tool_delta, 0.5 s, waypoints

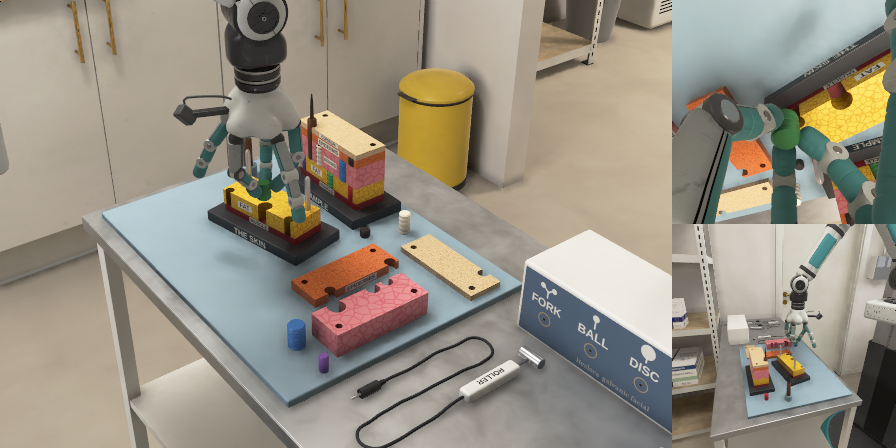R -102 651 1111, 0 100 0, 63 0 77, 16, tips 0 -15 146, 94 -31 143, 10 14 146, -10 13 146, -91 -30 144. Base. Camera 793, 0 54 84, 100 0 0

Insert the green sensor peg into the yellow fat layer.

R542544540499500488485t500509495i496501502m494492495r506492495l502501501 B500500500
